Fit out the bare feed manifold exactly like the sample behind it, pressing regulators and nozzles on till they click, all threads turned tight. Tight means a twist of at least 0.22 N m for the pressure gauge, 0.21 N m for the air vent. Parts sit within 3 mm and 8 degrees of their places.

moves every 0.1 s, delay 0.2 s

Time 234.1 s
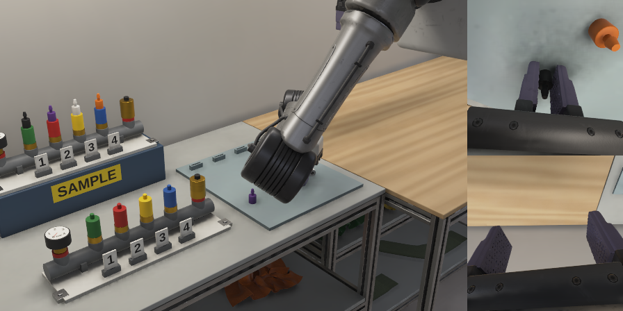C526 R573598635500600500434500425094e642558677 L532667550501600500406501535016e514615471

L500498499
L497486497500499500500
L491472493500497500500
L479465486500494500500
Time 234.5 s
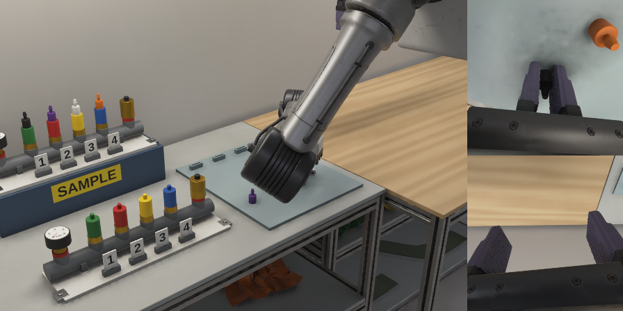C526 R573598635500600500434500425094e642558677 L532666550501600500406501535016e514615471

L468466478500491500500
L461470472500489500500
L459474469499488500500
L458478468499487500500
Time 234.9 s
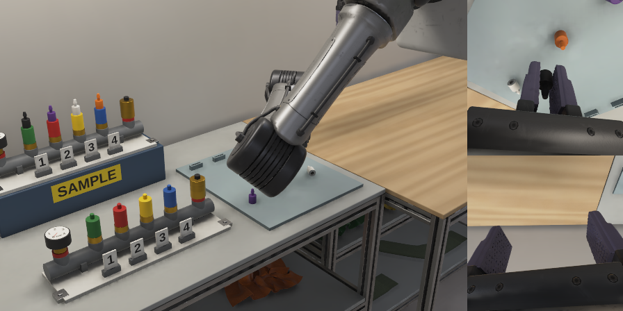C526 R573598635500600500434500425094e643558677 L522652543500600501403500525016e508608464

L457480469500487500500
L456482468500487500500
L455483467500487500500
L455485467500487501500
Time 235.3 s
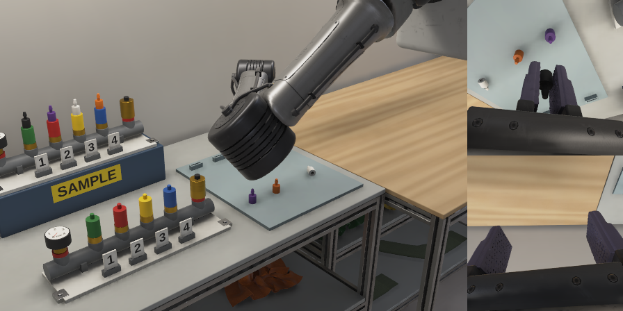C526 R573598635500600500434500425094e643558677 L504643530501600500400501507016e502592450

L455486468500487501500
L455488468500486500500
L454489467500486500500
L454490466500487500500
